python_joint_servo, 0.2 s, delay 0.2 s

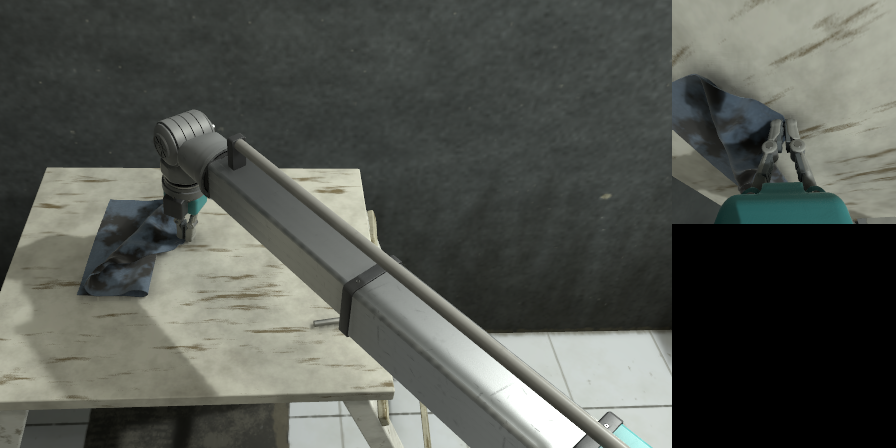R joints -37 258 258 2 -85 61, 849 620 732, 4 7 -100, -39 -92 -8, 1. Torso joints 427. Camera 5 486 1524, 73 -10 -67, -7 -100 6
arm.servo_j([-0.654, 0.258, 0.258, 0.032, -1.492, 1.059])
arm.gripper.move(0.001)
torso.move(0.427)

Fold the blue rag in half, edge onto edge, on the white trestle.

arm.servo_j([-0.641, 0.240, 0.240, 0.136, -1.233, 1.066])
arm.gripper.move(0.000)
